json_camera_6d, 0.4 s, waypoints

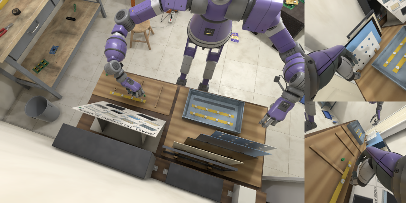R -98 -34 1036, 4 68 73, 95 21 -25, 13, tips 17 27 106, 17 67 108, 6 43 74, -10 40 66. L 540 89 832, 0 55 83, 62 -65 43, 30, tips 15 -25 124, 23 -70 126, 7 -70 125, -10 -40 67. Camera 1853, -7 -38 -92
{"right": {"position": [-0.098, -0.034, 1.036], "rotation": [0.322, -0.702, 0.635, 0.946, 0.212, -0.246], "gripper": 0.013, "thumb": [0.017, 0.027, 0.106], "index": [0.017, 0.067, 0.108], "middle": [0.006, 0.043, 0.074], "ring": [-0.010, 0.040, 0.066]}, "left": {"position": [0.540, 0.089, 0.832], "rotation": [-0.781, -0.519, 0.346, 0.624, -0.651, 0.431], "gripper": 0.030, "thumb": [0.015, -0.025, 0.124], "index": [0.023, -0.070, 0.126], "middle": [0.007, -0.070, 0.125], "ring": [-0.010, -0.040, 0.067]}}

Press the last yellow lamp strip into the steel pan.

{"right": {"position": [-0.129, -0.033, 1.054], "rotation": [0.321, -0.702, 0.635, 0.946, 0.215, -0.241], "gripper": 0.013, "thumb": [0.017, 0.027, 0.107], "index": [0.017, 0.066, 0.107], "middle": [0.006, 0.044, 0.073], "ring": [-0.010, 0.040, 0.065]}, "left": {"position": [0.540, 0.088, 0.832], "rotation": [-0.781, -0.519, 0.346, 0.624, -0.652, 0.431], "gripper": 0.030, "thumb": [0.015, -0.025, 0.124], "index": [0.023, -0.069, 0.125], "middle": [0.007, -0.070, 0.125], "ring": [-0.010, -0.040, 0.067]}}
